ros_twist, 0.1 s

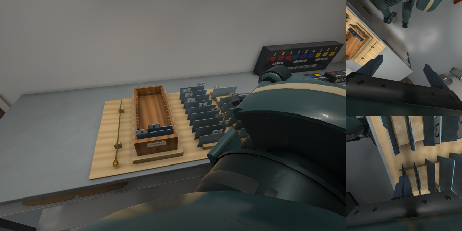R 134 -510 78, 0 0 -100, 82 -58 0, 1. L 311 167 513, 0 0 -100, 0 100 0, 110. Base. Head -46 44. Camera 86 -59 497, 49 -52 -70, -72 -69 0

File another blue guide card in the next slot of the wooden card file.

right_twist: {linear: {x: -0.001, y: 0.000, z: 0.150}, angular: {x: 0.00, y: 0.00, z: 0.00}}
right_gripper: {position: 0.000}
left_twist: {linear: {x: 0.000, y: 0.000, z: 0.000}, angular: {x: 0.00, y: 0.00, z: 0.00}}
left_gripper: {position: 0.110}
cmd_vel: {linear: {x: 0.000, y: 0.000}, angular: {z: 0.00}}
head: {pan: 0.00, tilt: 0.00}
